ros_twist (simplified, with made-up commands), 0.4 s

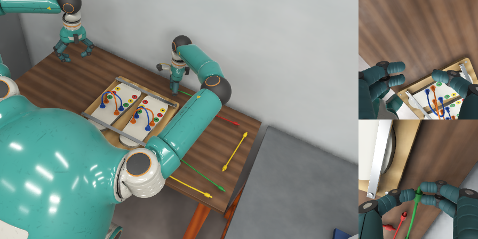R 616 -97 814, -1 -2 -100, 90 43 -2, 6, tips 0 -13 129, 12 11 130, -12 10 130. L 444 252 932, 0 3 -100, 82 -58 -1, 40, tips 0 30 129, 12 -28 130, -12 -28 130. Base. Camera -280 -398 1752, 62 17 -76, 43 -89 15

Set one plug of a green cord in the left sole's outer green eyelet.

right_twist: {linear: {x: -0.004, y: -0.031, z: 0.239}, angular: {x: -0.03, y: -0.01, z: -0.37}}
right_gripper: {position: 0.000}
right_thumb: {thumb_x: 0.000, thumb_y: -0.001, thumb_z: 0.002}
right_index: {index_x: 0.000, index_y: -0.002, index_z: -0.001}
right_middle: {middle_x: 0.000, middle_y: 0.000, middle_z: 0.000}
left_twist: {linear: {x: 0.062, y: -0.134, z: -0.011}, angular: {x: 0.13, y: -0.03, z: 0.05}}
left_gripper: {position: 0.042}
left_thumb: {thumb_x: 0.000, thumb_y: 0.000, thumb_z: 0.000}
left_index: {index_x: 0.000, index_y: 0.000, index_z: 0.000}
left_middle: {middle_x: 0.000, middle_y: 0.000, middle_z: 0.000}
cmd_vel: {linear: {x: 0.000, y: 0.000}, angular: {z: 0.000}}
